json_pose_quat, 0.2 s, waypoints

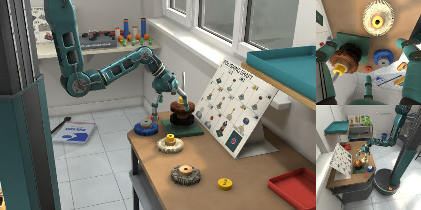R 393 209 144, 8 15 -98, -100 0 -8, 134, tips 0 -75 153, 65 38 153, -65 38 153. Base. Camera 578 -1120 749, -15 90 -40, 99 16 0
{"arm": {"position": [0.393, 0.209, 0.144], "rotation": [0.083, -0.706, 0.703, 0.025], "gripper": 0.134, "thumb": [0.000, -0.075, 0.153], "index": [0.065, 0.038, 0.153], "middle": [-0.065, 0.038, 0.153]}, "base": [0.000, 0.000, 0.000]}

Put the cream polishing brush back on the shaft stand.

{"arm": {"position": [0.388, 0.167, 0.120], "rotation": [0.060, -0.663, 0.746, 0.015], "gripper": 0.135, "middle": [-0.066, 0.038, 0.153]}}
